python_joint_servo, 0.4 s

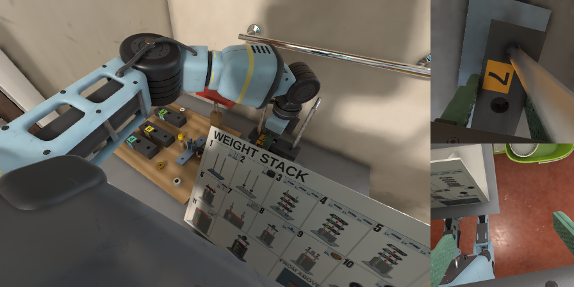R joints 148 67 -75 130 -47 114 -106, 281 -292 368, -1 0 -100, 0 -100 0, 110. L joints 122 8 -105 69 97 -81 -40, 584 41 122, 6 7 -100, 98 -18 5, 50. Torso joints 427. Base. Head 27 48. Camera 174 36 514, 60 30 -74, 45 -89 0
right.servo_j([2.582, 1.176, -1.311, 2.265, -0.826, 1.988, -1.854])
right.gripper.move(0.110)
left.servo_j([2.136, 0.143, -1.841, 1.211, 1.700, -1.422, -0.705])
left.gripper.move(0.050)
torso.move(0.427)
base.move(0.000, 0.000, 0.000)
head.move(0.471, 0.838)

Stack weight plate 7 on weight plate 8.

right.servo_j([2.581, 1.176, -1.312, 2.265, -0.827, 1.987, -1.855])
left.servo_j([2.076, 0.135, -1.868, 1.199, 1.662, -1.364, -0.699])
left.gripper.move(0.040)
base.move(0.000, 0.000, -0.001)
head.move(0.470, 0.837)
